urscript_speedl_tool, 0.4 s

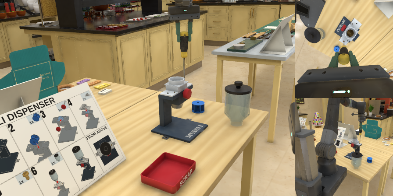R 130 202 1139, 0 100 0, -100 0 -8, 31. Base. Camera 1325, -2 36 93, 100 6 0

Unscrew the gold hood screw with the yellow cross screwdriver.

speedl(in_tool([-0.001, 0.003, 0.000, 0.01, -0.01, 2.23]), a=5)
rq_move(254)
set_base([0.000, 0.000, 0.000])
